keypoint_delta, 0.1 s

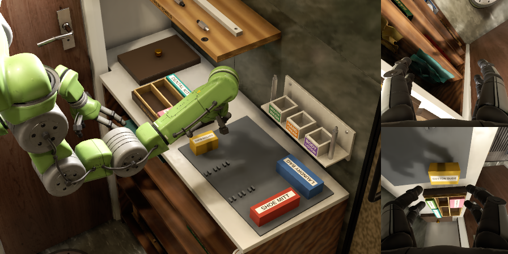R 21 1249 1373, -20 90 40, -89 1 -45, 84, tips 18 -50 147, 18 50 146, -18 51 147, -18 -50 147. L -306 1381 1498, 32 93 19, -93 27 24, 126, tips 18 74 147, 18 -74 147, -18 -74 147, -18 74 147. Base. Camera 2152, -1 68 74, 100 1 0

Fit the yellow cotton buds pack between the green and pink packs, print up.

R500500500504501503496501498t500500500i500500500m500500500r500500499 L500500500500500500500500500 B500500500
